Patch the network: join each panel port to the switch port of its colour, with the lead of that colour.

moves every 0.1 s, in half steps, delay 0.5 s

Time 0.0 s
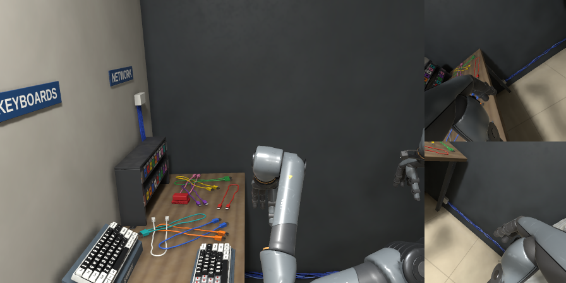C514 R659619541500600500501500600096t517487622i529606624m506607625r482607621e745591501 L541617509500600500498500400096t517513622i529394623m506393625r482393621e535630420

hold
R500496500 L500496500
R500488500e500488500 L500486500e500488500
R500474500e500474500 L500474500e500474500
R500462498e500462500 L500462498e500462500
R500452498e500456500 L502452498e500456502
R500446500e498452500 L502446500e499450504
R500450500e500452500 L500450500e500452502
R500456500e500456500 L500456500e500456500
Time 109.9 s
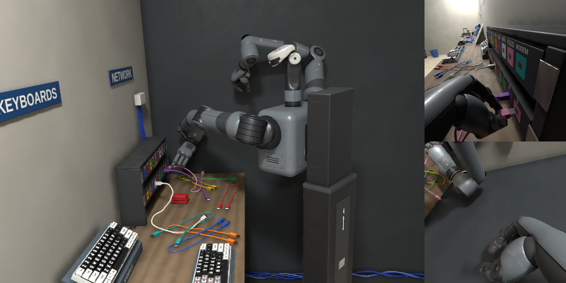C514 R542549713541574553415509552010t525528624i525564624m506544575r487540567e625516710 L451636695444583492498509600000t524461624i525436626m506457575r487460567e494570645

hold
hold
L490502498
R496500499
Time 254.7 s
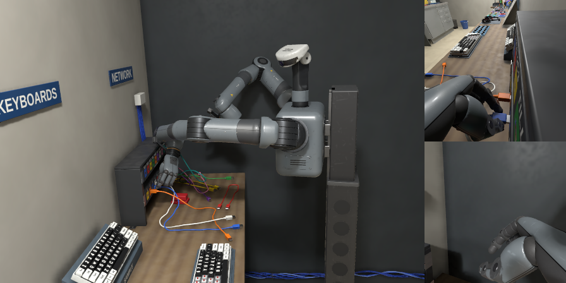C514 R492593694439572533509465593010t526528624i525565625m506544575r487540567e562526717 L441636628448585494465485592000t515464624i525441625m506457575r487460567e490567581

Lt512520503i499505501
Lt508519503
Lt504518502i500502500
Lt501517502
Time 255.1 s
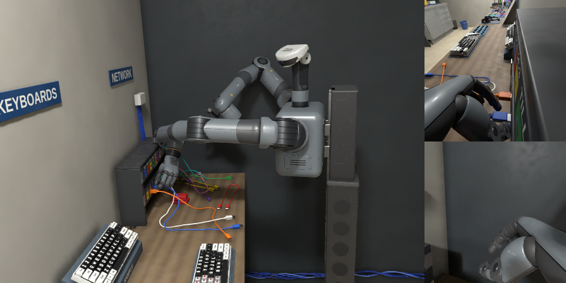C514 R492593694439572533509465593010t526528624i525565625m506544575r487540567e562526717 L442637628449586494465485593014t526475620i525432624m506457575r487460567e490568581

Lt499517502
Lt498517501
L486506501500500500500
L492506501496508501500t503516501
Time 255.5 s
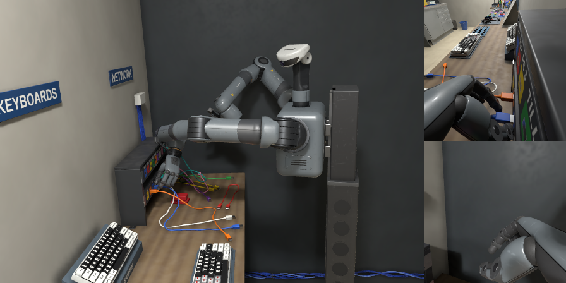C514 R493593694439572533509465593010t526528624i525565625m506544575r487540567e562526717 L443636628449586494465485593015t528478622i525436625m506457575r487460567e490567580

L498506500494518501500t508515501
L504504499491522503500t512514500
L507504497491524503500t513515499
L506502499491524503500t510515499
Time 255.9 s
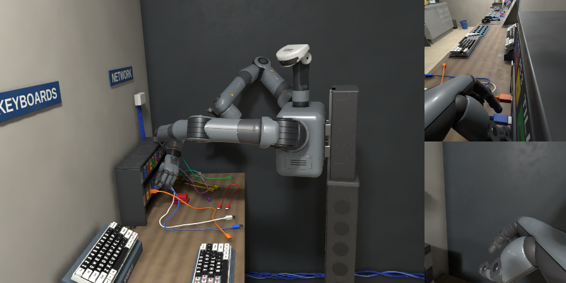C514 R493593694439572533509465593010t526528624i525565625m506544575r487540567e562526717 L442636628448585495465485592016t521479623i525437625m506457575r487460567e490567580

L508500501493524503500t503515499
L510498502493524503500t494516499
L514498502492524501500t484515499
L517500505492526501500t484515499
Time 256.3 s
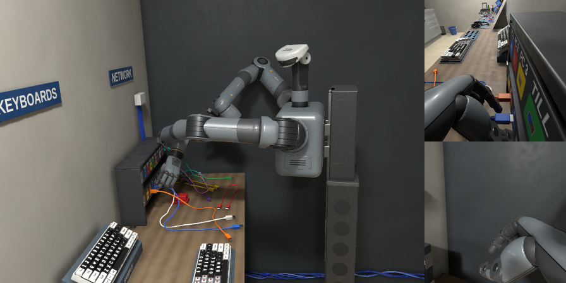C514 R492593694439572533509465593010t526528624i525565625m506544575r487540567e562526717 L443637627447585497476489596022t525486624i525437625m506457575r487460567e489566578

R503500505 L519504509492526501500t487516499
L514506511494518499500
L504502509t496515498
Lt496517497
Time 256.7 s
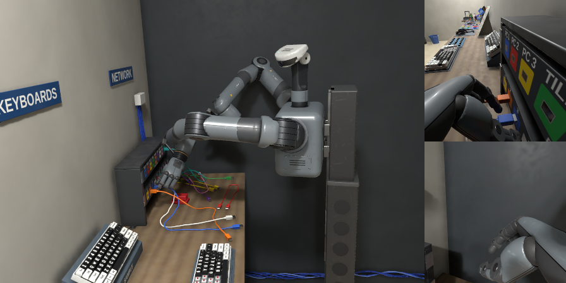C514 R492593694439572533509464593010t526528624i525565625m506544575r487540567e562526717 L444637626446584502495495600027t532491624i525437625m506457575r487460567e489563575

hold
hold
L503504505
L502504500
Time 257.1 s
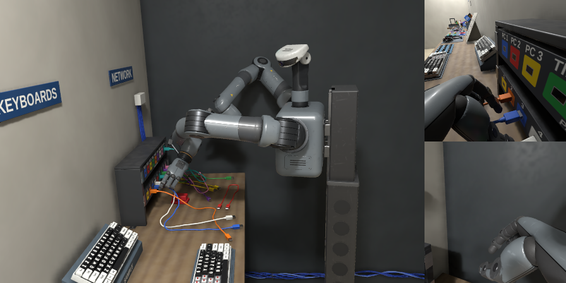C514 R492593694439572533509465593010t526528624i525565625m506544575r487540567e562526717 L447637625445584505507499600030t521493625i525437625m506457575r487460567e489561573

L502504500t496517497
Lt496516497
L503504507t496517496
R500500502 Lt496517496
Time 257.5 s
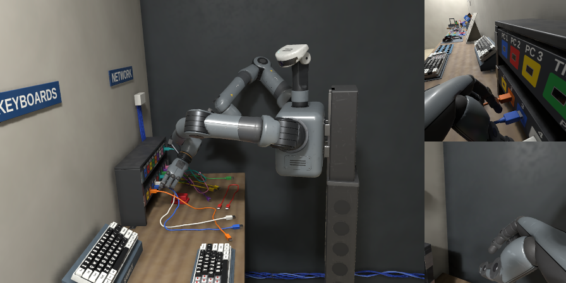C514 R492593694439572533509464593010t526528624i525565625m506544575r487540567e562526717 L447637625446584505507499600031t521494624i525437625m506457575r487460567e489560573

Lt497514497i500506500
Lt499498499i499512497
R499502504 Lt499493499i499511497
Lt499495500
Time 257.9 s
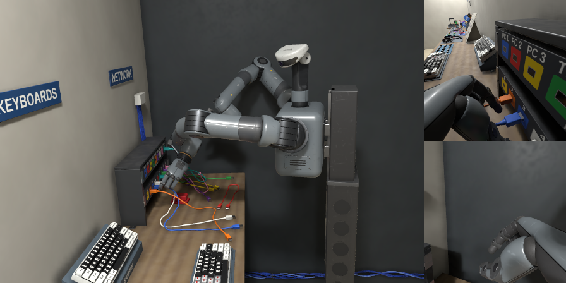C514 R492593694439572533509464593010t526528624i525565625m506544575r487540567e562526717 L446637624446584505508499600035t520498624i525437625m506457575r487460567e489560572

Lt499498500
Li500502500
L500500498t500498499i500502500
R500500498 L500500498i500503500
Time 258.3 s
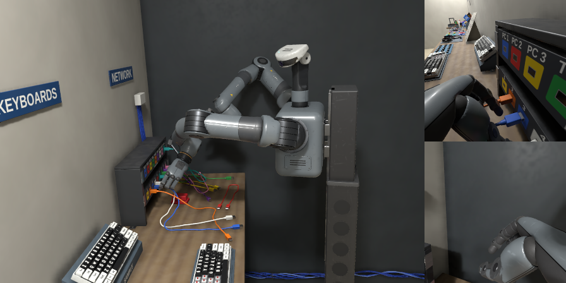C514 R492593694439572533509465593010t526528624i525565625m506544575r487540567e562526717 L447637624446584506508499600029t520496624i524446623m506457575r487460567e489560572

hold
Li500500499
Li500498499
L500500502i500496500
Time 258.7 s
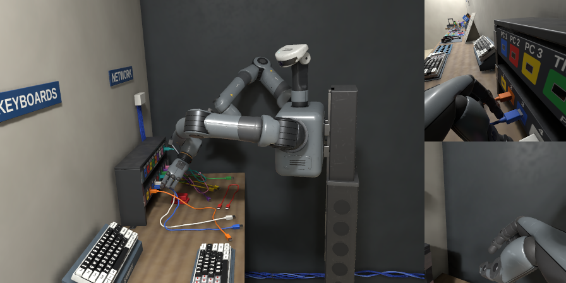C514 R492593695439572533509465593010t526528624i525565625m506544575r487540567e562526717 L447637625446584506509499600023t520492623i524449622m506457575r487460567e489560573

Li500498500
hold
L496500499i500501500
L490500500
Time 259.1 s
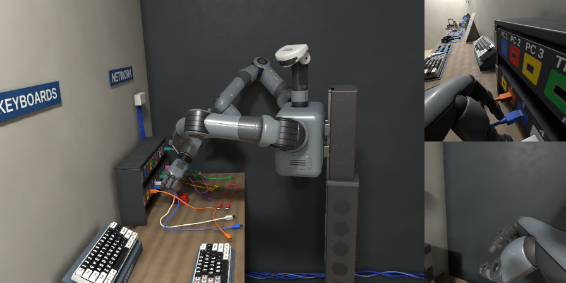C514 R492593694439572533509465593010t526528624i525565625m506544575r487540567e562526717 L447637625446584505509499600020t520490623i524451622m506457575r487460567e489560572

L487500502i500501501
R500500502 L485500503i500501501
L485500503i500503500
L486500501t501499500i500504499
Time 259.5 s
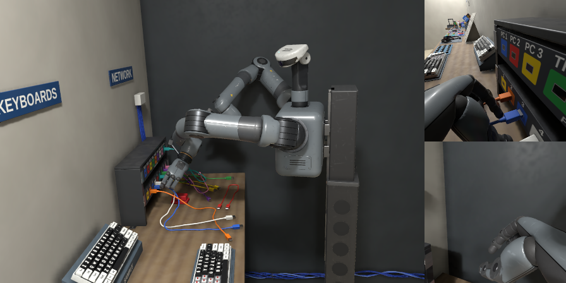C514 R492593694439572533509465593010t526528624i525565625m506544575r487540567e562526717 L447638625446584505509499600021t520490623i524448622m506457575r487460567e489560573

L483500503t502497500i499505498
L483500503t502495499i500506497
L485500505t502495499i500503498
L487500506t501496499i500501498
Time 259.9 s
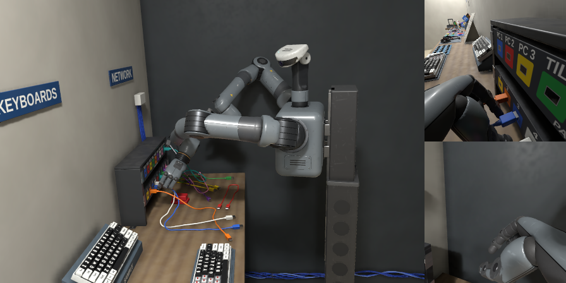C514 R492593694439572533509465593010t526528624i525565625m506544575r487540567e562526717 L444638625446584505508499600020t519489622i524448623m506457575r487460567e489561573

L491498504i500499498
hold
L512498502i500501499
L533498500i500503501
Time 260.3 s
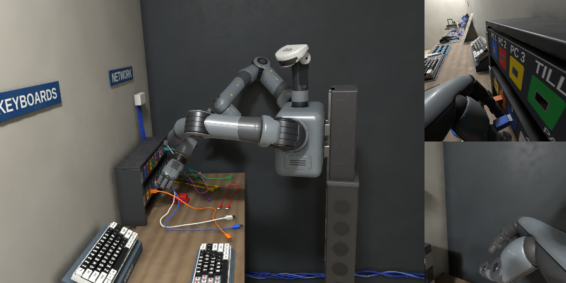C514 R492593694439572533509465593010t526528624i525565625m506544575r487540567e562526717 L441638625446584505508499600015t520485622i524451622m506457575r487460567e489561573

L533500498i499508499
L516500499
Li499509498
Li499506498
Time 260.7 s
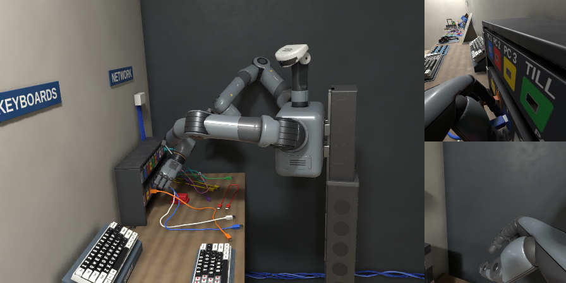C514 R492593694439572533509465593010t526528624i525565625m506544575r487540567e562526717 L440638626446584505509499600013t521482621i524448621m506457575r487460567e489562574

Li500504498
Li500498500
Lt503491503i501489502
Lt504490503i501488503
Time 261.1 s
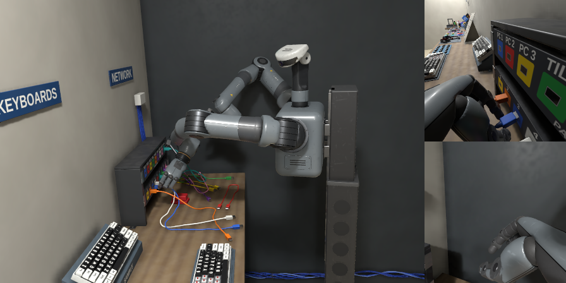C514 R492593694439572533509465593010t526528624i525565625m506544575r487540567e562526717 L445637625446584505509499600012t521482621i524451622m506457575r487460567e489561573

Li501487503
Li501491501
Li500496500
Li500500499
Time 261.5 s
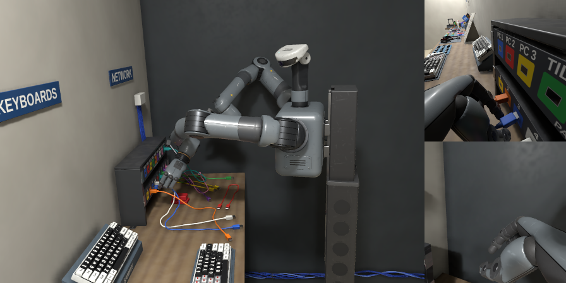C514 R492593694439572533509465593010t526528624i525565625m506544575r487540567e562526717 L445637625446584505509499600012t521482621i524450623m506457575r487460567e489561573

Lt501499500
Lt502498499i500501500
hold
Lt502498498
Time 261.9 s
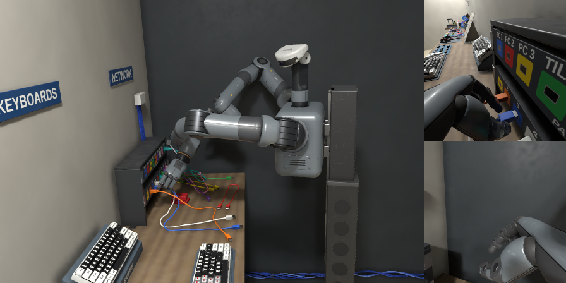C514 R492593695439572533509465593010t526528624i525565625m506544575r487540567e562526717 L445637626446584505509499600010t525473624i525436626m506457575r487460567e489561573

Lt500498499
hold
Lt498499501
L506500501t497499502
L516502503t497500502
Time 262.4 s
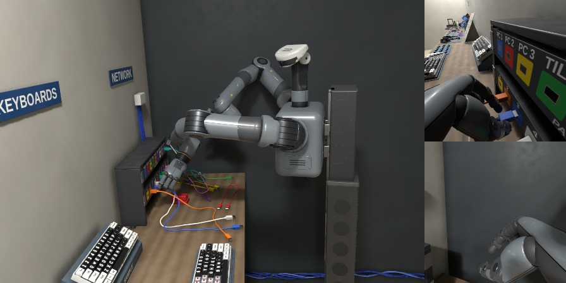C514 R492593695439572533509465593010t526528624i525565625m506544575r487540567e562526717 L445637626446584505509499600009t526472624i525436625m506457575r487460567e489561573

L520502504
Lt501501500
Lt502500499
hold
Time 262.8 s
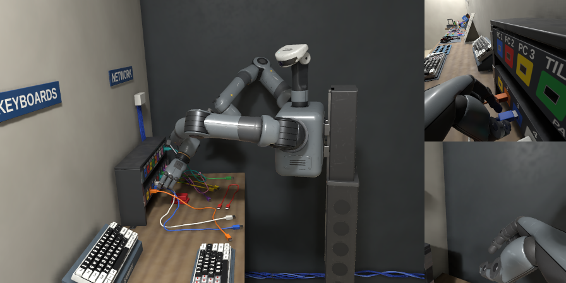C514 R492593695439572533509465593010t526528624i525565625m506544575r487540567e562526717 L445637626446584505509499600008t526471623i525436625m506457575r487460567e489561573

Lt501500499
Lt501490499i499513497
Lt500490499
hold
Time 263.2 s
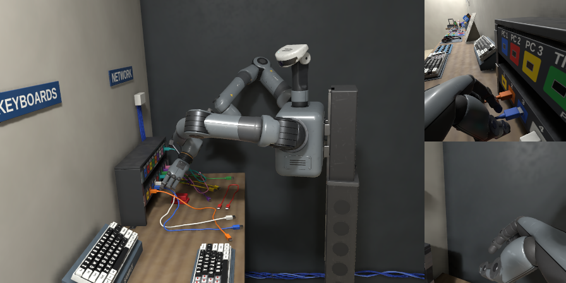C514 R492593695439572533509465593010t526528624i525565625m506544575r487540567e562526717 L447638626446584505509499600008t524471625i525436625m506457575r487460567e489561573

Lt500492499i499509497
Lt501488498i499513495
Lt502484497i499516493
Lt502481495i499517492
Lt503479492
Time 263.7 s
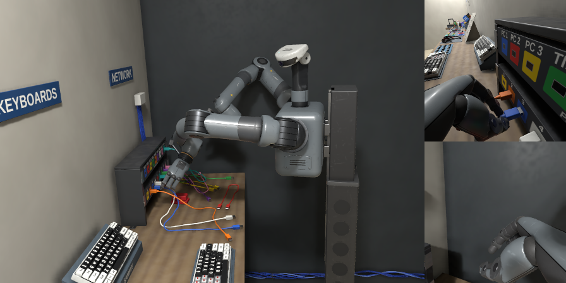C514 R492593695439572533509465593010t526528624i525565625m506544575r487540567e562526717 L447638626446584505509499600000t525466624i524445624m506457575r487460567e489561573

Lt502480492
hold
hold
L494500501
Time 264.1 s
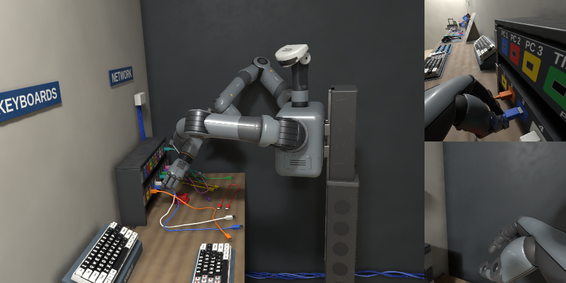C514 R492593695439572533509465593010t526528624i525565625m506544575r487540567e562526717 L448638626446584505509499600000t525464625i524446624m506457575r487460567e489561573

L487500504
L483500505
L479500504
L475500504
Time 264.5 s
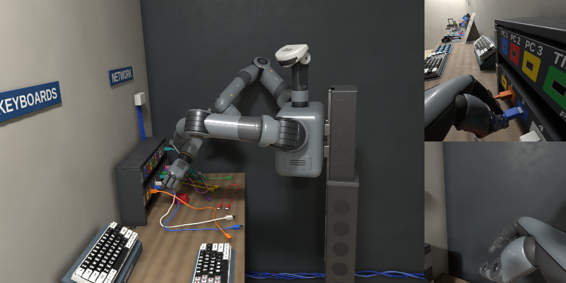C514 R492593695439572533509465593010t526528624i525565625m506544575r487540567e562526717 L448638626446584505509499600000t525463625i524445624m506457575r487460567e489561573

L471500503t503496497i500507496
L467502502t504494496i499509495
L467504502t506491495i499512494
L465502504t508487495i499515493
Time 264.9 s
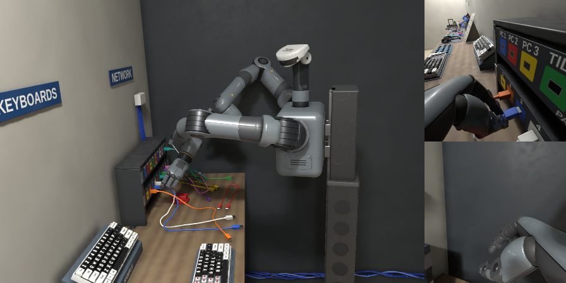C514 R493593694439572533509465593010t526528624i525565625m506544575r487540567e562526717 L447638627446584505509499600000t524463625i524445624m506457575r487460567e489561574

L460502505t509483495i499514495
L460502505t510479494i499512495
L462502505
R487506504 L479504504
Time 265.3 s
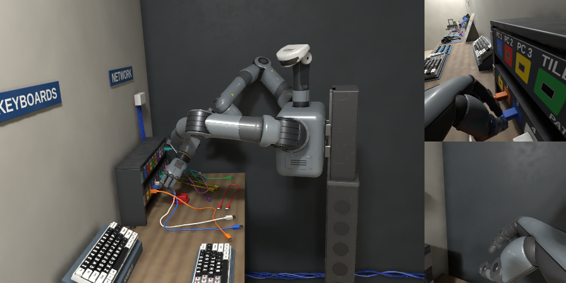C514 R493593694439572533509465593010t526528624i525565625m506544575r487540567e562526717 L445637627447585505509499600000t523465624i524446623m506457575r487460567e489561575

L496504501
L498504500
L496502499t500498499i499508498
Lt500497499i499513496
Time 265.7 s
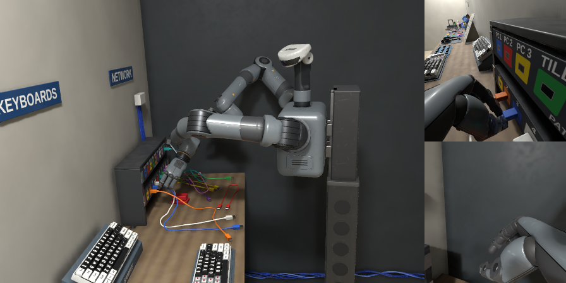C514 R494592694439572533509465593010t526528624i525565625m506544575r487540567e562526717 L445637627447585505509500600000t523464624i524445623m506457575r487460567e490562575

Lt500496498i499514495
Lt501506499i500500499
Lt503513497i501492500
Lt505516497
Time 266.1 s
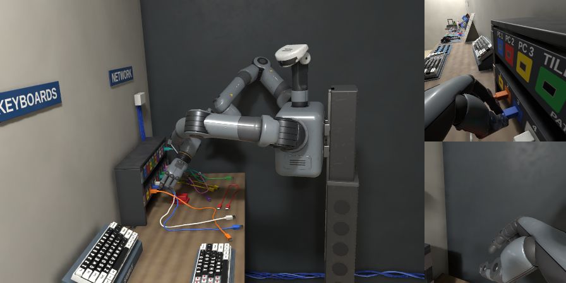C514 R492593695439572533509465593010t526528624i525565625m506544575r487540567e562526717 L446637627446584505509499600000t525462624i524444624m506457575r487460567e489561574

Lt503514499i501492500
Lt499501501i501492499
R500500498 Lt498494502i501495500
Lt496488503i500499501
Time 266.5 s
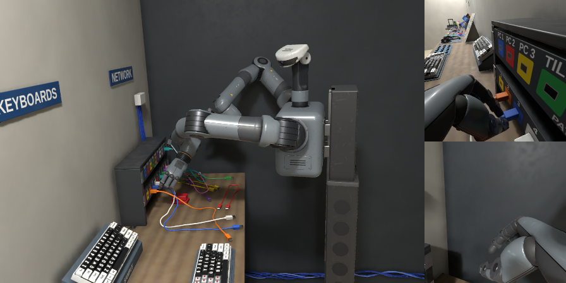C514 R492593694439572533509465593010t526528624i525565625m506544575r487540567e562526717 L445637626446584505509499600000t524467624i524445623m506457575r487460567e489561574

Lt499493501i500502501
Lt500497500
hold
hold
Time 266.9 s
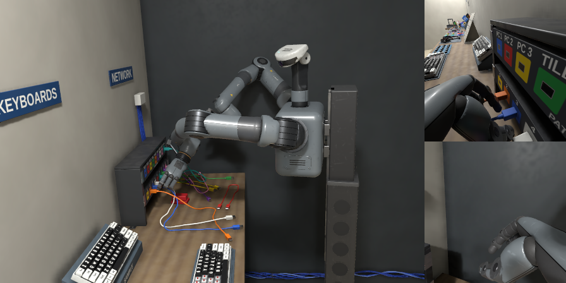C514 R492593695439572533509465593010t526528624i525565625m506544575r487540567e562526717 L445638627446584505509499600017t527479623i525434623m506457575r487460567e489561574

R496480501505498507500 L508484499
R487458506510496512500 L517470495
R480436509515492519500 L521468475498504500500
R477420512520490524500 L519470451496506499500
R476412512524490525500e529476495 L520468420496506499500
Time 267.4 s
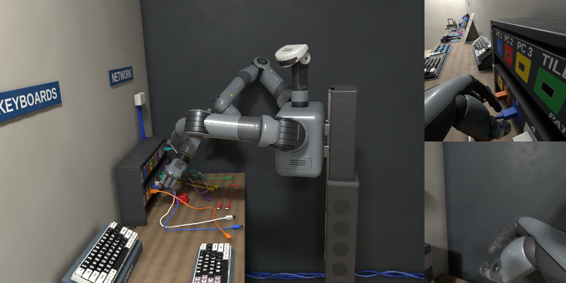C514 R492593695439572533509465593010t526528624i525565625m506544575r487540567e562526717 L445638627446584505509499600009t525471624i525435624m506457575r487460567e489561574

R474410512526490525500e528476493 L526464399496506497500
R476410510528490523500 L536466393501500486500
R480414509529492521500 L547474399505494470500
R484430507525494517500 L559482419512486457500
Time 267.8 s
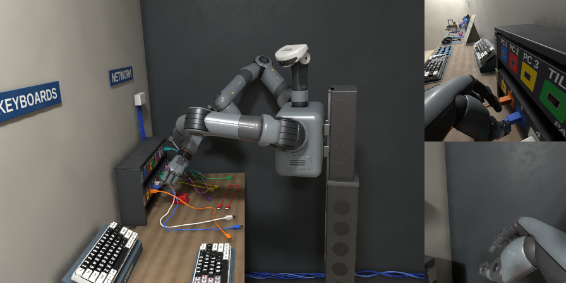C514 R489585696433565535509460591010t526528624i525565625m506544575r487540567e565524717 L448633625446584506510500600009t525471624i525435624m506457575r487460567e490558571

R486452508520496512500 L565488443519480449500
R491476504511498506500 L566492469528474446500
L562494493534472449500
L558494515537470452500
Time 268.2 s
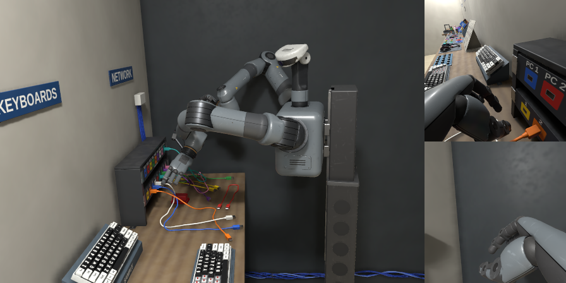C514 R483565699420544540511445583010t526528624i525565625m506544575r487540567e571519716 L454626605450586506513500599009t525471624i525435624m506457575r487460567e493550551

L554494528538466456500
L549492541538460460500
L544492551535458462500
L538494558529452463500
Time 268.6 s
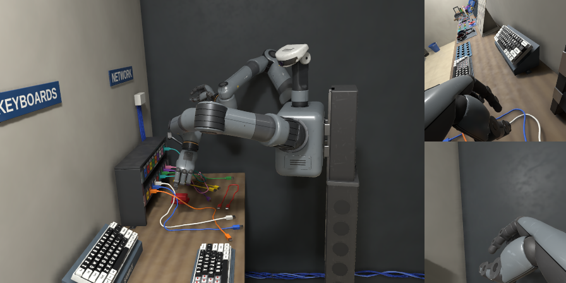C514 R480553700415531542513435575010t526528624i525565625m506544575r487540567e574518716 L469623592480597515498484599009t525471624i525435624m506457575r487460567e501549532

L534494561522448465500e493514503
L529496564512444468500e487510514
L525498565501442470500
L521502565491442470500
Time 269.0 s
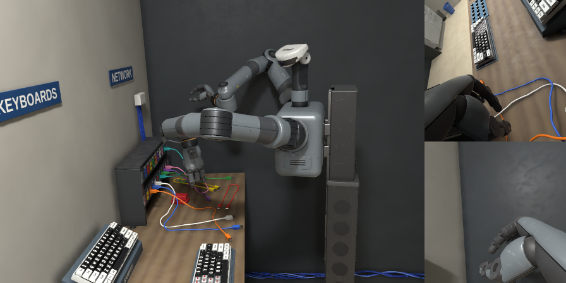C514 R480553700415531543514435574010t526528624i525565625m506544575r487540567e574518716 L482621599503592539465464587009t525471624i525435624m506457575r487460567e504552525

L517504562485442473500
L514508559478444476500
L512510557472446477500
L510512557468446476500
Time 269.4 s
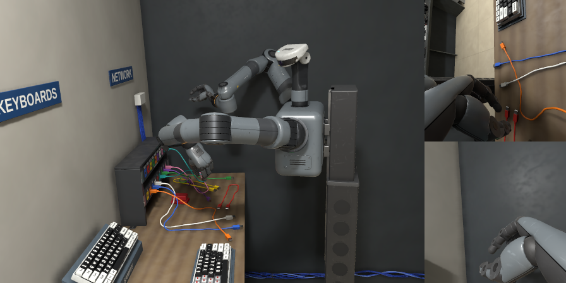C514 R480554700415531543514435574010t526528624i525565625m506544575r487540567e574517716 L489620612507583555428466560009t525471624i525435624m506457575r487460567e503555525

L509514554467448478500
L509514554465448479500e482494558
L509516554465450481500
L508516558465450481500
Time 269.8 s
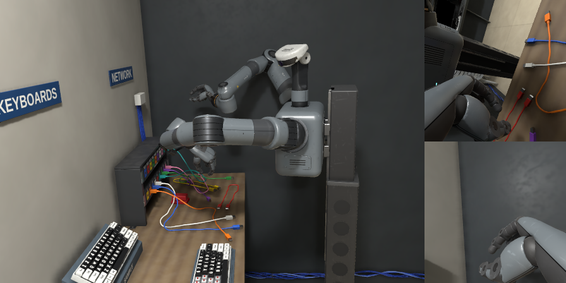C514 R480554700415531543514435574010t526528624i525565625m506544575r487540567e574518716 L493621624502588547404488527009t525471624i525435624m506457575r487460567e498558533

L508518558465450479500
L505520560463450479500
L505524562463450479500
L505528564463450481500
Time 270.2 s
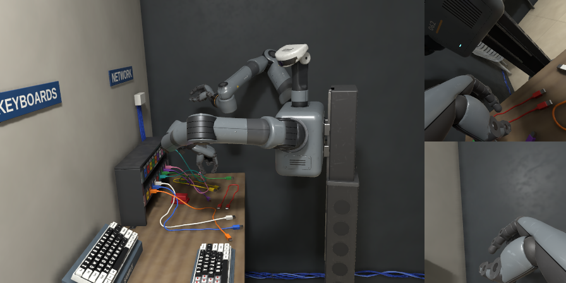C514 R480554700415531543514435574010t526528624i525565625m506544575r487540567e574518716 L495624634503596527400505493009t525471624i525435624m506457575r487460567e492559545

L502532565462450483500
L500534569462450485500
L501540575464452485500
L499552585475462491500
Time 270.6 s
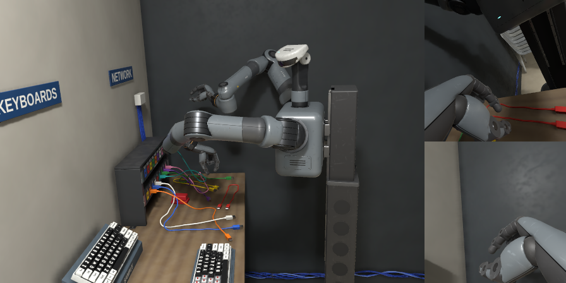C514 R480554700415531543514435574010t526528624i525565625m506544575r487540567e574518716 L497628646513599502412512455009t525471624i525435624m506457575r487460567e490560559

L497562587486474498500
L497558575495486503500
L498546555503496505500
L499524528505500505500
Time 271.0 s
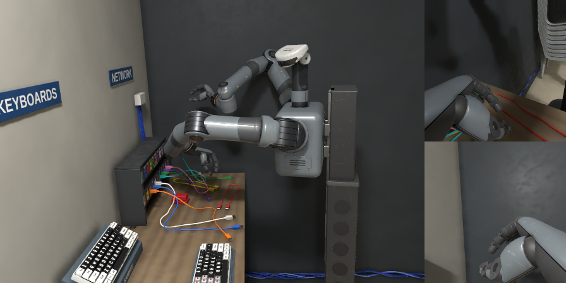C514 R480554700415531543514435574010t526528624i525565625m506544575r487540567e574518716 L498635661532592479440503420009t525471624i525435624m506457575r487460567e489563575

hold
hold
hold
L495506481504498509500
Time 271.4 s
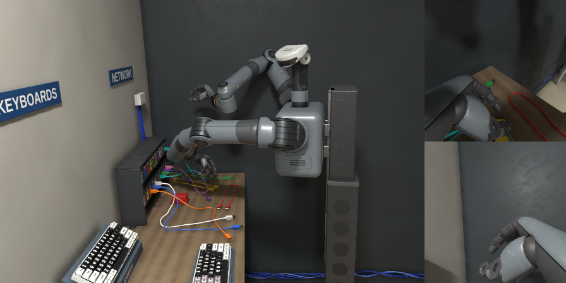C514 R480554700415531543514435574010t526528624i525565625m506544575r487540567e574518716 L498645677541587474457494410009t525471624i525435624m506457575r487460567e493573593

L491510462509494520500
L488512453510492522500
L492516456511492520500
L495526471506496513500
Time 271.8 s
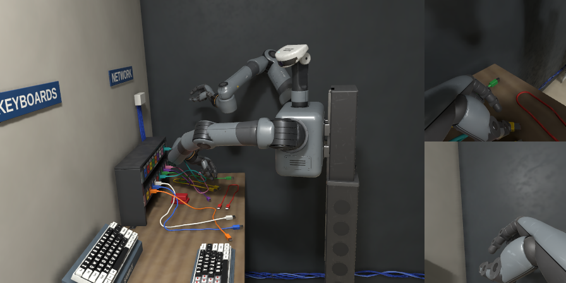C514 R480554700415531543514435574010t526528624i525565625m506544575r487540567e574518716 L497649682539589476458494409009t525471624i525435624m506457575r487460567e495576597

L498532489
L500530498
L500522500
L491510503
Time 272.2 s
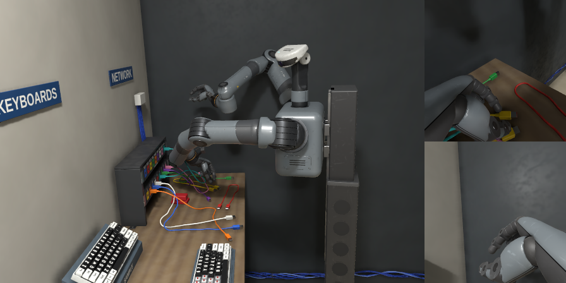C514 R480554700415531542514435575010t526528624i525565625m506544575r487540567e574518716 L495651676530594482462494408009t525471624i525435624m506457575r487460567e491571587

L485504505
L487504506
L495506503
hold
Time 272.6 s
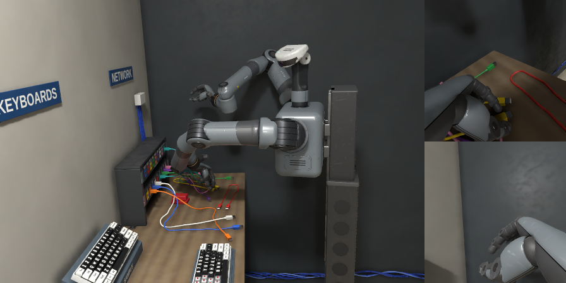C514 R480554700415531542513435574010t526528624i525565625m506544575r487540567e574518716 L495657672524596485464495407009t525471624i525435624m506457575r487460567e490572582

hold
Li500501501
L500502500
Li500502501
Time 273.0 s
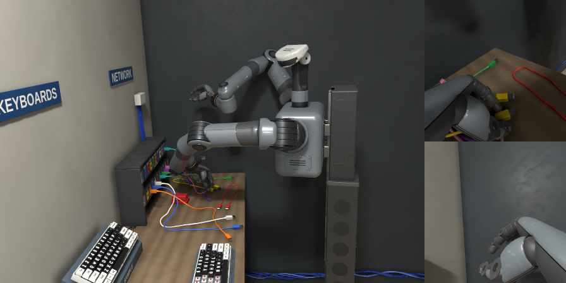C514 R480554700415531543514435574010t526528624i525565625m506544575r487540567e574518716 L492659673525596485464495407009t525471624i525435624m506457575r487460567e490574584

Li500501501
Li500500501
Lt500496500i500499500
Lt499492500i499510498
